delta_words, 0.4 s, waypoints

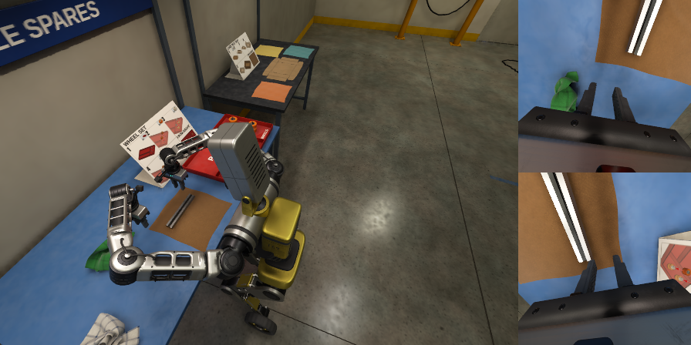R -398 929 756, -1 100 0, -93 -1 36, 31. L -497 892 525, 0 100 0, 93 0 -37, 31. Base. Camera 1005, 0 74 68, 100 0 0

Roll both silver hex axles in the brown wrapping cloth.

R left 6 down 6 away 12 tipaway 0 L down 6 away 4 tipaway 0
